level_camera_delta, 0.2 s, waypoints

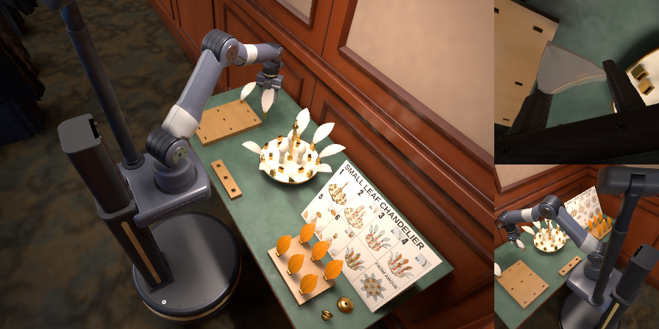R 102 934 1139, -4 99 -11, 95 0 -32, 55. Base. Camera 1096, 1 78 63, 100 -1 0

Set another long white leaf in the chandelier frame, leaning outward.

R525491448501462499475
